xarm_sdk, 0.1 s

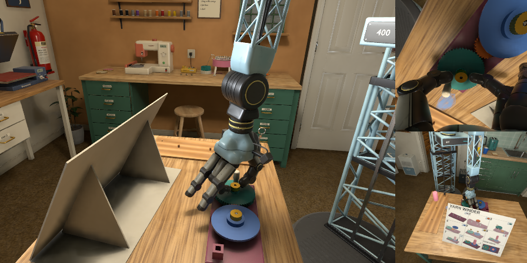R 653 -68 47, 0 0 -100, 100 6 0, 33, tips 0 -29 158, 30 124 157, 0 27 160, -30 124 158. Camera 1010 380 463, -43 -81 -40, -89 46 2
arm.set_servo_cartesian([653.4, -68.2, 46.7, 179.7, -0.1, 93.2])
arm.set_gripper_position(183)
arm.move_thumb(0.0, -29.1, 158.0)
arm.move_index(30.3, 124.1, 157.0)
arm.move_middle(0.0, 27.0, 160.2)
arm.move_ring(-30.3, 123.6, 158.1)

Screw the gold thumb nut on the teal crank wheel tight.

arm.set_servo_cartesian([653.3, -67.8, 46.7, 179.7, -0.1, 93.0])
arm.set_gripper_position(153)
arm.move_thumb(0.0, -25.1, 158.0)
arm.move_index(30.3, 123.9, 157.1)
arm.move_middle(0.0, 23.0, 160.2)
arm.move_ring(-30.3, 124.6, 157.4)
